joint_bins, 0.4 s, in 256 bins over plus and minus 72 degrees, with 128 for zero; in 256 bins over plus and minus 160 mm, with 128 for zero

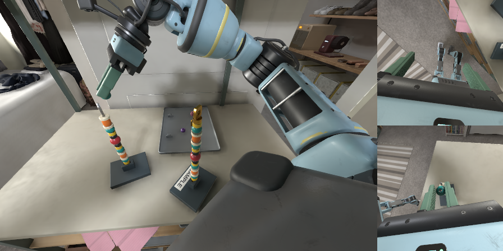R joints 131 45 -74 97 -64 72 -17, 532 -112 324, 18 66 -73, 96 -27 0, 22. L joints 154 48 -85 128 129 -99 84, 318 180 287, 0 0 -100, 0 -100 0, 110. Torso joints 392. Base. Head -43 40. Camera 182 -58 465, 56 -52 -65, -68 -73 0

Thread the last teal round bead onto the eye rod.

127 123 127 126 125 126 130 36 128 128 128 128 128 128 128 255 128 128 128 128 128 128
